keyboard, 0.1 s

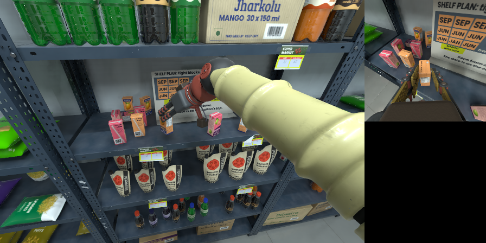R -52 273 491, -49 65 58, 77 1 63, 35. Base. Head -10 32. Camera 396, 0 53 85, 100 0 0

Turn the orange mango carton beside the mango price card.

> d1 f1 s1 q4 j1 x35
